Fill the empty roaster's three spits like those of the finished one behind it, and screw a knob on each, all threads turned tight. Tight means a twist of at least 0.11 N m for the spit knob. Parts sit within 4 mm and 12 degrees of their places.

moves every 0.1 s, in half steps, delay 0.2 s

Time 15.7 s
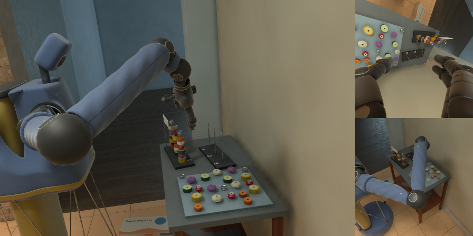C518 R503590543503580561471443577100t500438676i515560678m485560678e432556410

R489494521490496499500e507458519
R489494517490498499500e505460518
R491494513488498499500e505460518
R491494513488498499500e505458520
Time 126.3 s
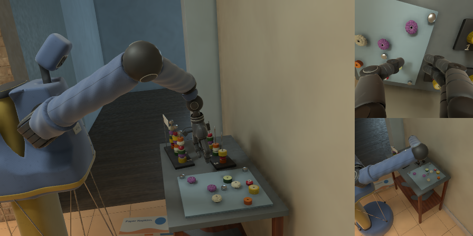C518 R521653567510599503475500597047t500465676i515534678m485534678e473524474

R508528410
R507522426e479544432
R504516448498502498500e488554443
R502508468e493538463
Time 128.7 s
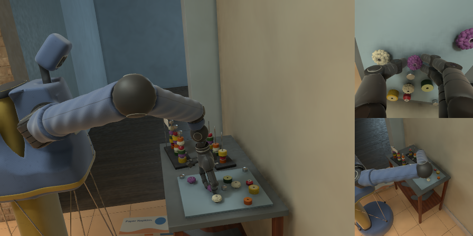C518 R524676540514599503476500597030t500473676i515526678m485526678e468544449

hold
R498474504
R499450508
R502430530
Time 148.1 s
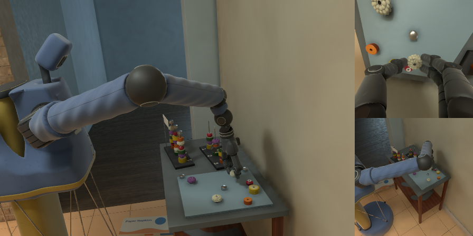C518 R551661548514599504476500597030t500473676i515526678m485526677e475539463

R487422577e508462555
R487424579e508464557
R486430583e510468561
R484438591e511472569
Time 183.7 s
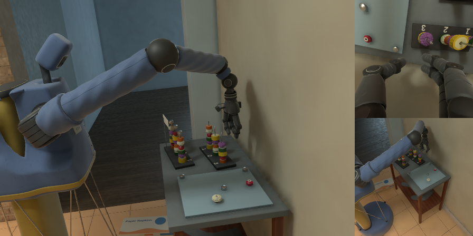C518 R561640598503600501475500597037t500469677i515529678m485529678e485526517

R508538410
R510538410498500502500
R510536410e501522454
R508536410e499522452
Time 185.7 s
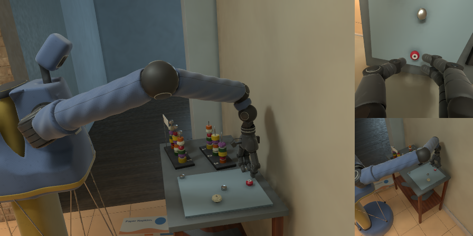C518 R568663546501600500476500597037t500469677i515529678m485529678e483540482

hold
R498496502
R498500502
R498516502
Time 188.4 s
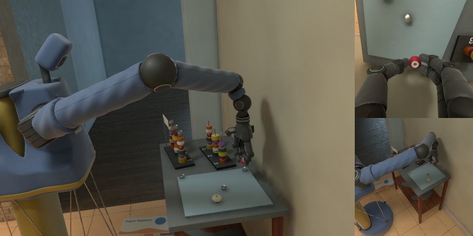C518 R564652557501600500476500597021t500478676i515521678m485522678e483534487

R470430582e500470554
R470442590e495462566
R469454594e493456576
R467466598e497472574
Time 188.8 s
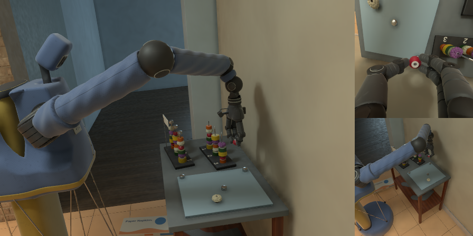C518 R558635574501600500476500597021t500478676i515521678m485522678e481524497

R465478602e505492569
R465488602e509502569
R467494604e509506571
R465498604e507510573
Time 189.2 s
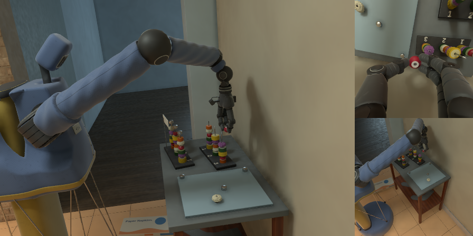C518 R551628595500600500476500597021t500478676i515521678m485522678e480517513

R465498602e505512573
R468498592e505512569
R473500578e498500564
R482508551e495496546
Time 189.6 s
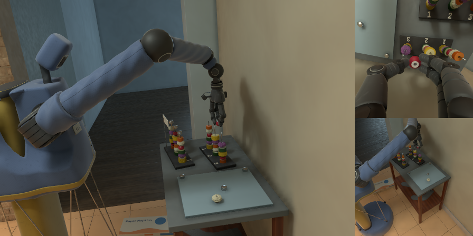C518 R543627618500600500476500597021t500478676i515521678m485522678e481517529

R490512525e496500524
R495508508e501504508
R498502500e502506502
hold
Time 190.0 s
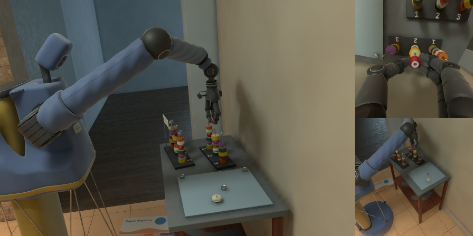C518 R539629630500600500476500597021t500478676i515521678m485522678e480516539

hold
hold
hold
hold
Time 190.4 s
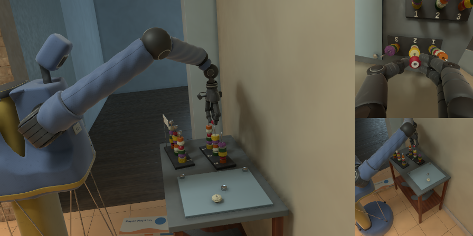C518 R539630630500600500476500597021t500478676i515521678m485522678e480516539

hold
hold
R498498502
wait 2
R498510500
R500520500
R500520500
R498516502
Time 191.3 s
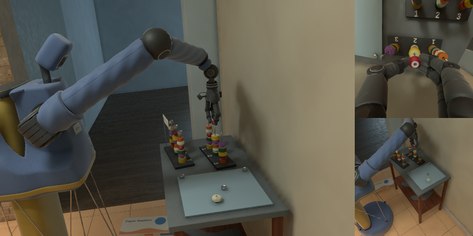C518 R540631630500600500476500597021t500478676i515521678m485522678e480517539

R498518502
R498526502
R498538502
R498546502
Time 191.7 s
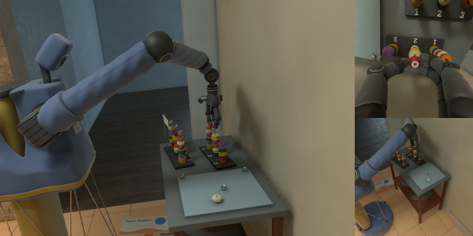C518 R540636630500600500475500597021t500478676i515521678m485522678e482520539

R498538502
R498522502t500505499i500495499m500495499e508516505
R496508502t500502500i500498500m500498500e504506504
Rt500499500i500501500m500501500
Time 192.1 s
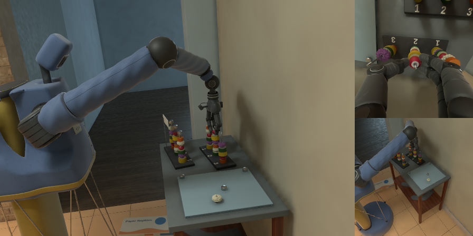C518 R540645630499600500476500597021t500478676i515521678m485522678e484525539

Rt500498500i500502500m500502500
Rt500497500i500504500m500504500
Rt500496500i500505500m500505500
Rt500496500m500503500
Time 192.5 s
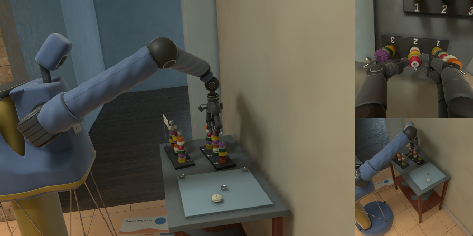C518 R540646630500600500476500597024t500476676i515523678m485523678e485525539

Rt500497500i500503500m500502500
Rt500498500
Rm500501500
Rt500499500
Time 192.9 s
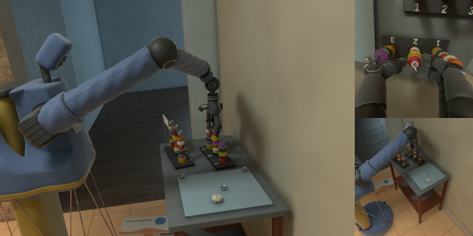C518 R540646630500600500476500597034t500471677i515528678m485528678e485525539

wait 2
R494472500
R490444499
R486418499
R484402495t500496500i500504500m500504500e472448496
R482412469500500498500t500494500i500506500m500506500e472448470
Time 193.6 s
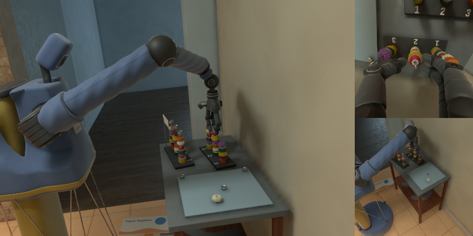C518 R539641629500600500476500597035t500470677i515528678m485528678e483522537

R482438439e480462440
R486478411500500498500t500497500i500503500m500503500e490484415
R489510399500500498500e496500406
R491532399500500498500e501512404
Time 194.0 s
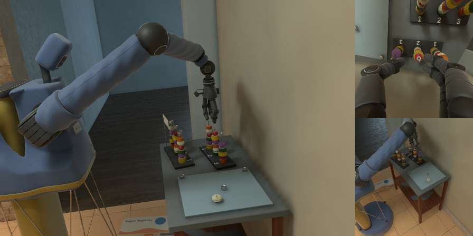C518 R536623622501600500475500597045t500465677i515533678m485533678e477510529

R489538403500500498500e500516408
R487540403500500498500e496520410
R487540403500500496500e492522407
R489538403e490522411
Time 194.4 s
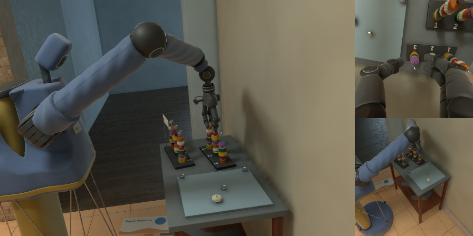C518 R534629599504600501475500597047t500464677i515534678m485534678e476511506

R489538401500500498500e488524413
R489540403500500496500e486528413
R487542403e482528413
R486540405500500496500e480530416
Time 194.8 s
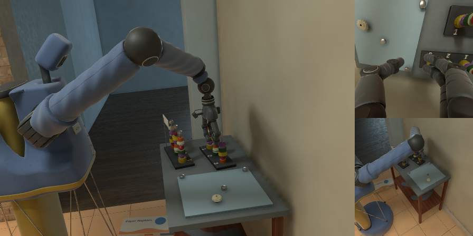C518 R532638577506600502475499597048t500464677i515534678m485534678e473515485

R489540403e480548406
R489538403500500498500e481564402
R489540401500500496500
R489540401
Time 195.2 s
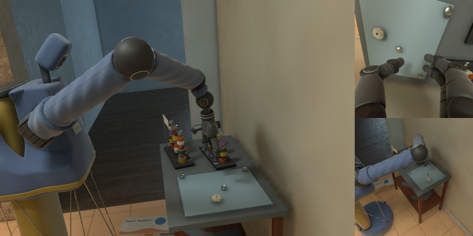C518 R530647555509600503475499597048t500464677i515534678m485534678e468522465

R486538407498500496500
R488534415e465558419
R489528425500500498500e467560428
R494520445
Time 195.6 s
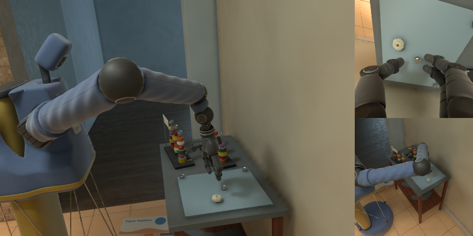C518 R528657532512599503475500597048t500464677i515534678m485534678e460533445

R496510470
R497502490498500498500
R498498500
hold
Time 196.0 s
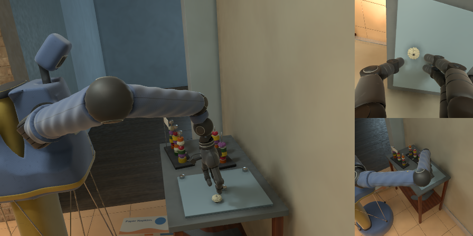C518 R527662519513599504475499597048t500464677i515534678m485534678e454541434

hold
hold
R500518502
R500538502
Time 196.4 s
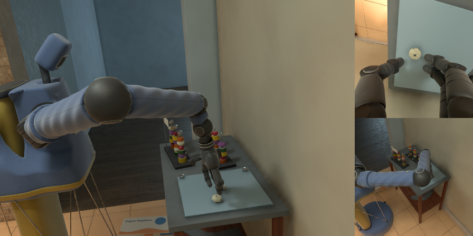C518 R527662519514599503475500597048t500464677i515534678m485534678e454541433

R500548502
R498546500t500504500i500496500m500496500
R496536500t500512500i500488500m500488500
R498524502t500512500i500488500m500488500
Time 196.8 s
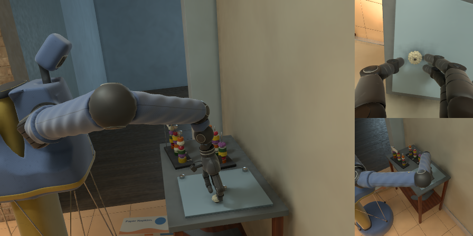C518 R528671519514599503476500597047t500464677i515534678m485534678e456546434

R498510502t500512500i500488500m500488500e502522494
Rt500502499i500499499m500499499
Rt500505497i500498498m500498498
Rt500509496i500495497m500495497
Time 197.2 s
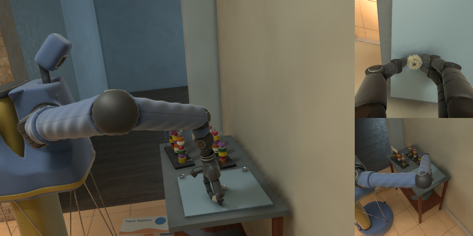C518 R528676519514599503476500597031t500472678i515526679m485526679e457550433

hold
Ri500493498m500493498
hold
Ri500494499
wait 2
R498476504
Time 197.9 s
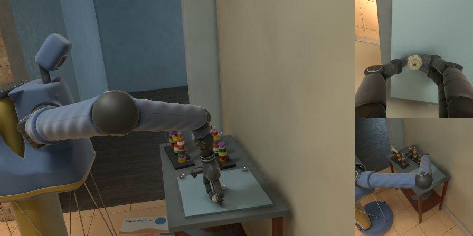C518 R528676519514599503476500597031t500473676i515526677m485526678e457550433

R499450508
R504430528
R509426551e516460533
R513432573e530458554
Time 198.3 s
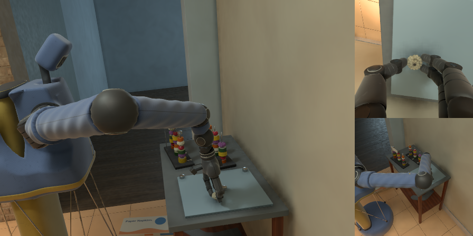C518 R528671519514599504475500597031t500473676i515526678m485526678e456548433

R516444585e538466563
R518450591e541472569
R518450591e539472571
R516452589e535474569
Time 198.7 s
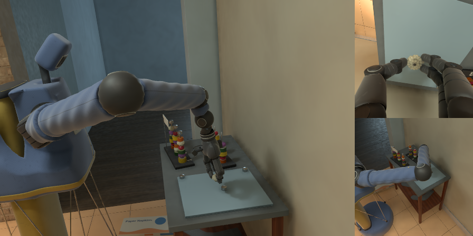C518 R530657534514599503475500597031t500473676i515526678m485526678e462539444

R516450591e533476570
R516450589e531476574
R518450591e529476576
R518452591e527478576
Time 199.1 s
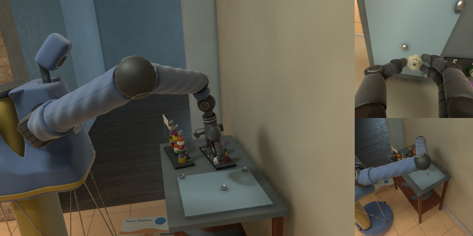C518 R535647554513599503475500597031t500473676i515526678m485526678e470532460

R518450591e523480576
R516450591e521480578
R516452589e516476581
R518458593e506456593
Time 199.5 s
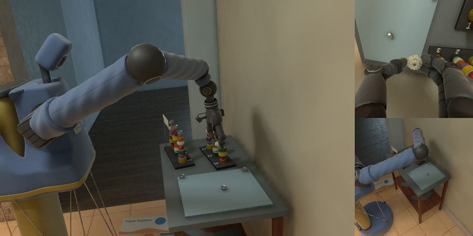C518 R539636574513599503475500597031t500473676i515526678m485526678e476526478

R518466593e505462597
R514480585e512488583
R513494573e516506565
R509508545
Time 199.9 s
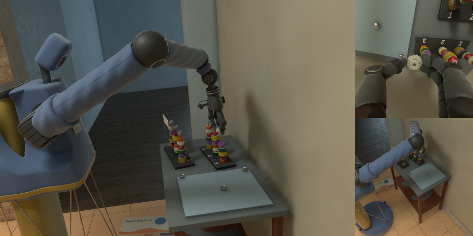C518 R543628594513599503475500597031t500473676i515526678m485526678e478517499

R503514520
R498508506
R496500504
hold
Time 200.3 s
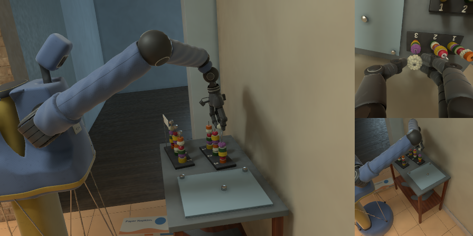C518 R545629605513599503475500597031t500473676i515526678m485526678e480518509

hold
hold
hold
R498508502
